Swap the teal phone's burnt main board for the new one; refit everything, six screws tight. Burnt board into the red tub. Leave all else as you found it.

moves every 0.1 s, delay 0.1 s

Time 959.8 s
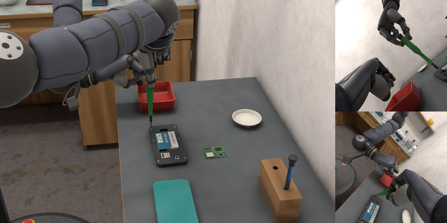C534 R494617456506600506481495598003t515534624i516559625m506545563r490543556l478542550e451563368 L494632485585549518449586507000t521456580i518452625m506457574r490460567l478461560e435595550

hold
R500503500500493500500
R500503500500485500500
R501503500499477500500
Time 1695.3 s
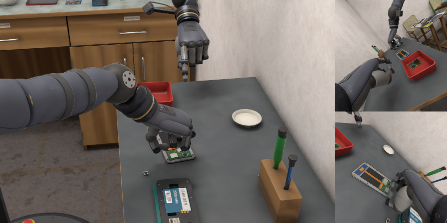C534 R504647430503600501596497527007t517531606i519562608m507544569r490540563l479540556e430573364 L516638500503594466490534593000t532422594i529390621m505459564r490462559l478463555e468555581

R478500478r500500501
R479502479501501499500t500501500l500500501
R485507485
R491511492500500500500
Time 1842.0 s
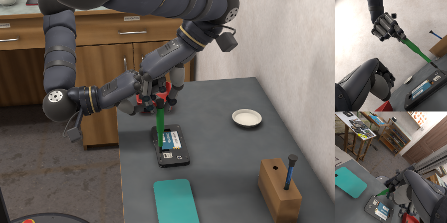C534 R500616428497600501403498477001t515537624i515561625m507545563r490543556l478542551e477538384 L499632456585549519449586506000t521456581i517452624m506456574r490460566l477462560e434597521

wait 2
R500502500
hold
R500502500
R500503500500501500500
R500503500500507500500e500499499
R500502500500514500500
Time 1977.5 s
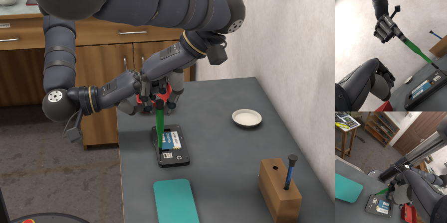C534 R500617428497600506400498498001t519537624i518561625m507545563r490543556l478542551e475540380 L499632456585549519449586506000t521456581i517452624m506456574r490460566l477462560e434597521

R500503501500487500500
R499503501500488500500
R499503500499492500500
R500503499
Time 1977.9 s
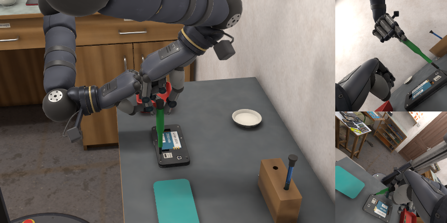C534 R500617428497600505402498483001t519537624i518561625m507545563r490543556l478542551e476539383 L499632456585549519449586506000t521456581i517452624m506456574r490460566l477462560e434597521

hold
hold
R500502500
R499501500
R499500499
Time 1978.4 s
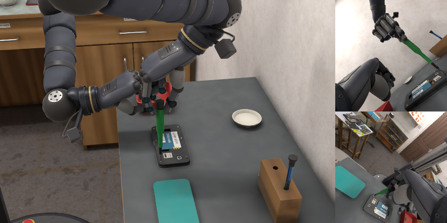C534 R500617428497600505402497482001t519537624i518561625m507545563r490543556l478542551e476539383 L499632456585549519449586506000t521456581i517452624m506456574r490460566l477462560e434597521

R500500499
R500498500
R500496501
hold
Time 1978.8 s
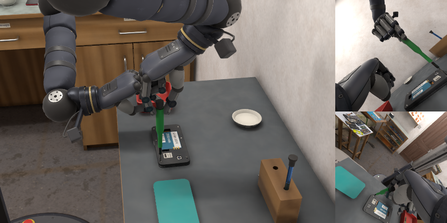C534 R499616428497600505402497482001t519537624i518561625m507545563r490543556l478542551e476539383 L499632456585549519449586506000t521456581i517452624m506456574r490460566l477462560e434597521

hold
hold
Rt499520492i501478491
R500501500
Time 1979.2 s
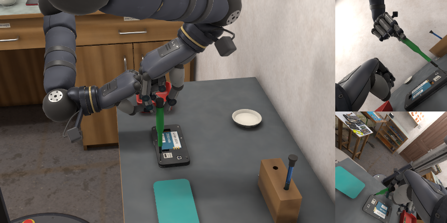C534 R499616428497600505402497482001t519537624i518561625m507545563r490543556l478542551e476539383 L499632456585549519449586506000t521456581i517452624m506456574r490460566l477462560e434597521

hold
hold
hold
R499495504500499500500t500519493i504480492 L498500512
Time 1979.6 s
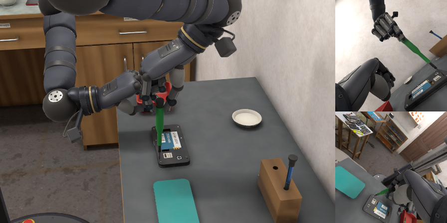C534 R500616428497600505402497482001t518537624i515561625m507545563r490543556l478542551e476539383 L499632456585549519449586506000t521456581i517452624m506456574r490460566l477462560e434597521

R498490510 L496500523
R497492520500498499500 L495500529
R496497528499498499500 L495499529
R495500531499498499500 L496500528e500499527
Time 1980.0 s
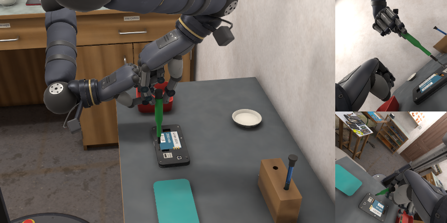C534 R499614434497600505402498479001t517537624i517561625m507545563r490543556l478542551e477538384 L498632465585549519449586506000t521456581i517452624m506456574r490460566l477462560e433598530

R495500529t501518493i502481492 L496500525e501498524
R496503522500498499500 L498500515
R497506514 L499500505
R498505506 L499500500
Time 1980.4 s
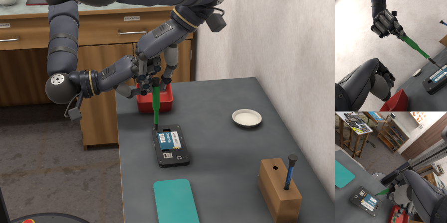C534 R497614445498600504403499477001t516536624i516561625m507545563r490543556l478542551e480540392 L497632474585549519449586506000t521456581i517452624m506456574r490460566l477462560e433597540

R499502501
hold
hold
hold
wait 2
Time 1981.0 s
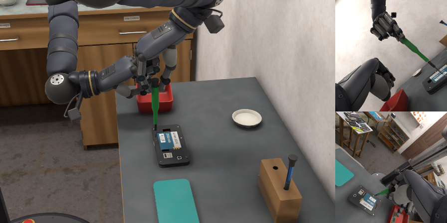C534 R497615446498600504403499477001t516536624i516561625m507545563r490543556l478542551e480541394 L497632474585549519449586506000t521456581i517452624m506456574r490460566l477462560e433597540

hold
Ri502482493
hold
hold
hold
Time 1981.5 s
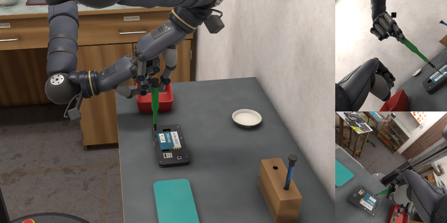C534 R497615446498600504403499477001t516536624i516561624m507545563r490543556l478542551e480541394 L497632474585549519449586506000t521456581i517452624m506456574r490460566l477462560e433597540

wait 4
R500501500499500499500
R500502499498500498500
R499502499
R499501500
hold
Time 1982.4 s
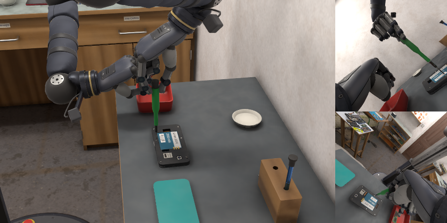C534 R497616446500600502403501477001t516536624i516561624m507545563r490543556l478542551e480541394 L497632474585549519449586506000t521456581i517452624m506456574r490460566l477462560e433597540

hold
R500502500
R500503500e501498502
hold
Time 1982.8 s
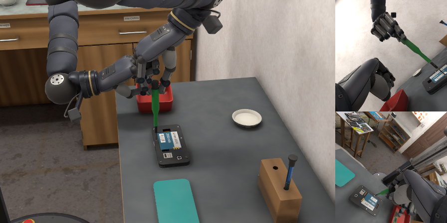C534 R497617446500600502403501477001t516536624i516561624m507545563r490543556l478542551e480541394 L497632474585549519449586506000t521456581i517452624m506456574r490460566l477462560e433597540

R500501500
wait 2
R500502500
R500503500
R500504500
R500504500500501500500
R500504500500506500500
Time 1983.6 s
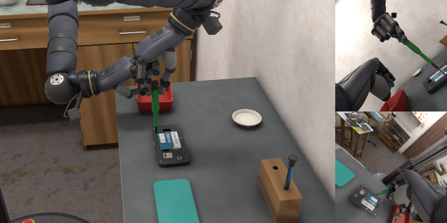C534 R497617446500600502403501477001t516536624i516561624m507545563r490543556l478542551e480541395 L496632474585549519449586506000t521456581i517452624m506456574r490460566l477462560e433597540

R501504500500513500500
R501504499500522500500
R501503498500529500500
R501503498500531500500e490504478
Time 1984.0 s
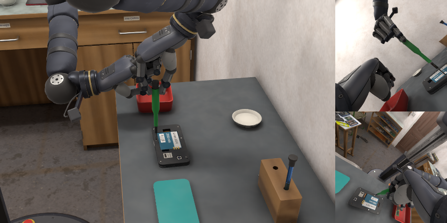C534 R497617446501600502400501501001t515536624i516561624m507545563r490543556l478542551e479542392 L496632474585549519449586506000t521456581i517452624m506456574r490460566l477462560e433597540

R501504498500532500500
R501504498500532500500
R500503499501531500500e487502476
R500503499501526500500
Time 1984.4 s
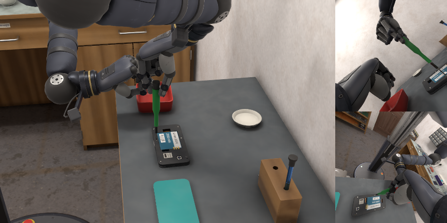C534 R497617446502600501413501550001t515536624i516561624m507545563r490543556l478542551e473543380 L496632474585549519449586506000t521456581i517452624m506456574r490460566l477462560e433597540

R500504498500519500500
R500504499500510500500
hold
hold
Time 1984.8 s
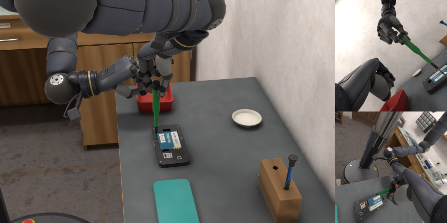C534 R497617445502600501423501564001t515536624i516561624m507545563r490543556l478542551e470543376 L496632474585549519449586506000t521456581i517452624m506456574r490460566l477462560e433597540

hold
R500503498500507500500
R500503498500514500500
R499504498500522500500
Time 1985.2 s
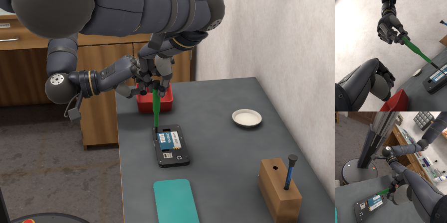C534 R498617445502600501428500569001t515536624i516561624m507545563r490543556l478542551e470543375 L497632474585549519449586506000t521456581i517452624m506456574r490460566l477462560e433597540

R499504498500529500500
R499504498500532500500e484497478
R500504498500532500500
R500503498500532500500
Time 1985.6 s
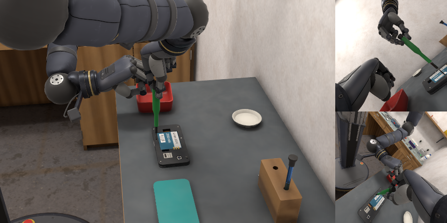C534 R497617445502600500462501592001t515536624i516561624m507545563r490543556l478542551e464543367 L496632474585549519449586506000t521456581i517452624m506456574r490460566l477462560e433598540

R499504499500531501500
R499504499500525500500
R499503499500518500500
R499503499500510500500
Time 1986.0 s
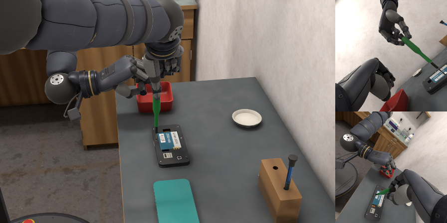C534 R497617445502600499501501600001t515536624i516561624m507545563r490543556l478542551e458541360 L496632474585549519449586506000t521456581i517452624m506456574r490460566l477462560e433598540

hold
hold
R499504499499507500500
R499504499499514500500e497496496
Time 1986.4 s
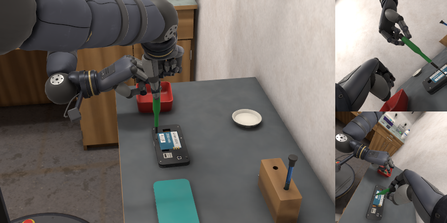C534 R497617445502600499510501599001t515536624i516561624m507545563r490543556l478542551e456540359 L497632474585549519449586506000t521456581i517452624m506456574r490460566l477462560e433598540

R498504498500522501500
R498504499500528501500
R498504499500531500500
R498504499500532500500
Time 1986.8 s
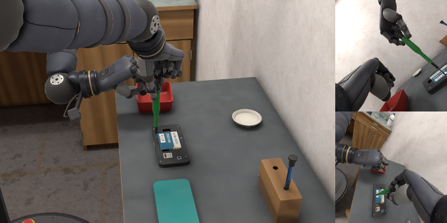C534 R497617444501600499541501591001t515536624i516561624m507545563r490543556l478542551e454540357 L496632474585549519449586506000t521456581i517452624m506456574r490460566l477462560e433597540

R499504499500533500500
R500504499499532500500
R500503499500526500500
R500503499500519500500
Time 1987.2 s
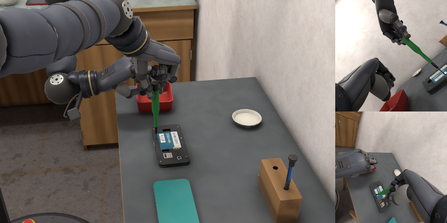C534 R496617444501600499579500561001t515536624i516561624m507545563r490543556l478542551e447552357 L496632474585549519449586506000t521456581i517452624m506456574r490460566l477462560e433597540

R500504500499511500500
Ri503483494
hold
R500503499500500500500
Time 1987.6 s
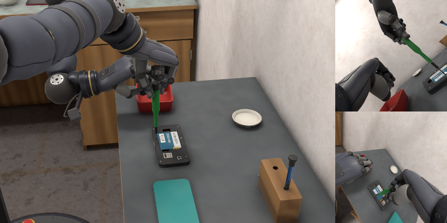C534 R496617445501600498585500553001t515536624i516561625m507545563r490543556l478542551e447554358 L496632474585549519449586506000t521456581i517452624m506456574r490460566l477462560e433597540

hold
hold
R499504499500507501500
R499504500500514501500
R498504500499522500500
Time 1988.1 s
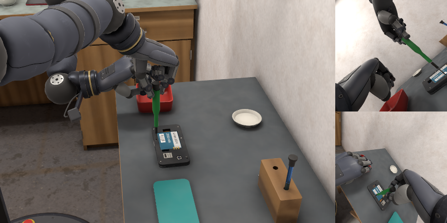C534 R497617444501600499586500550001t515536624i516561625m507545563r490543556l478542551e446555358 L496632474585549519449586506000t521456581i517452624m506456574r490460566l477462560e433597540

R499504500499528500500e502521516
R499504500500532501500e504522521
R500504500500532501500e505523524
R500504500499532500500e505524527
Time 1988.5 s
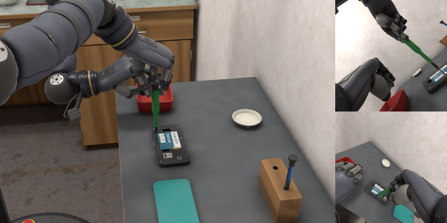C534 R496617445500600499599500515001t515536624i516561625m507545563r490543556l478542551e447563364 L496632474585549519449586506000t521456581i517452624m506456574r490460566l477462560e433597540

R499504500499531500500e505523528
R499503500499526501500e503518524
R499504500499519501500
R499504500499511500500
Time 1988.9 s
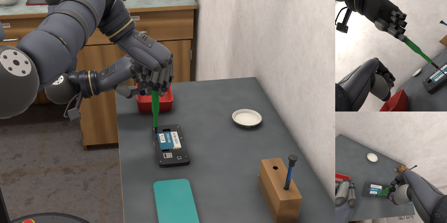C534 R496617445499600499595501469001t515536624i516561625m507545563r490543556l478542551e449572376 L496632474585549519449586506000t521456581i517452624m506456574r490460566l477462560e433597540

hold
hold
hold
R500502500
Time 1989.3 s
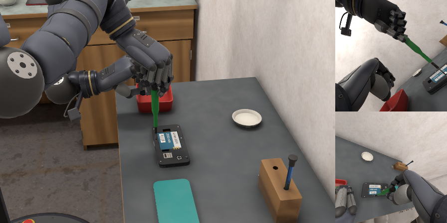C534 R496617445499600498593500463001t515536624i516561625m507545563r490543556l478542551e449573377 L496632474585549519449586506000t521456581i517452624m506456574r490460566l477462560e433597540

R500500500
R500498500
R500497500500498500500
R500497500500488500500
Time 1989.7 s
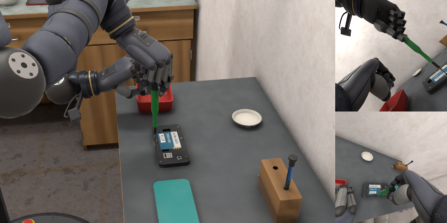C534 R496616445499600498593500464001t515536624i516561625m507545563r490543556l478542551e450573377 L497632474585549519449586506000t521456581i517452624m506456574r490460566l477462560e433597540

R500498500500476500500 L500500500
R500499499500461500500e496472465
R501500499500450500500
R501500499501445501500
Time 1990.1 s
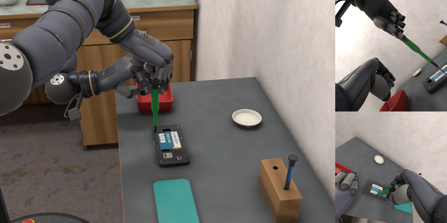C534 R496616445500600497599501516001t515536624i516561625m507545563r490543556l478542551e448563365 L497632474585549519449586506000t521456581i517452624m506456574r490460566l477462560e433598540

R500499499501444501500e498458470
R500499499501449500500
R501499500501455500500
R501499501501459500500e521462499
